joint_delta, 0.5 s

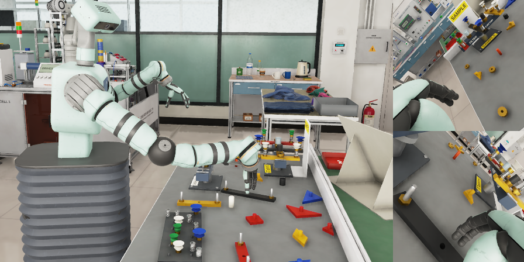R joints 51 28 -22 54 90 -78 -29, 613 -193 834, 0 0 -100, 51 86 0, 43, tips 13 12 104, 20 67 105, 6 67 105. L joints 5 64 25 123 102 -105 45, 400 412 1038, 0 0 -100, -98 17 0, 81, tips 13 10 103, 18 -89 104, 3 -90 105. Torso joints 273. Base. Camera 231 -1566 1382, 13 96 -23, 99 -13 1

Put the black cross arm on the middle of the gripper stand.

R496497489528476511548500t500500500i500500500m500500500 B500500500
